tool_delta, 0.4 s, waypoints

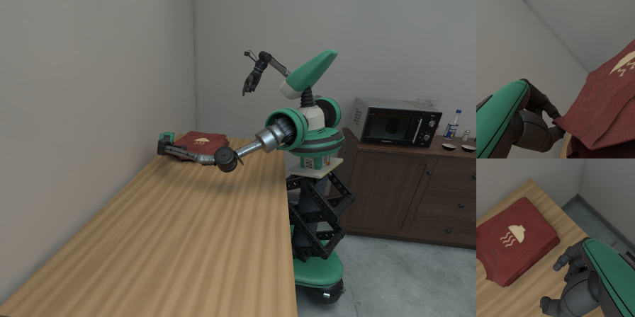R 57 268 1507, -26 73 -63, -33 54 77, 27, tips 15 18 124, 15 76 125, 6 43 74, -10 40 66, -21 39 59. L -356 553 1355, -13 71 69, 1 70 -72, 0, tips 15 -39 123, 17 -55 124, 7 -45 63, -10 -43 56, -22 -42 51. Base. Camera 1434, 2 42 91, 100 -4 0

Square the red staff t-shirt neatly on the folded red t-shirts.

R500500500499501500500t500500500i500500500m500500500r500500500l500500500 L504491492498499501500t501489496i502511496m500501500r500499500l500500500 B500500500
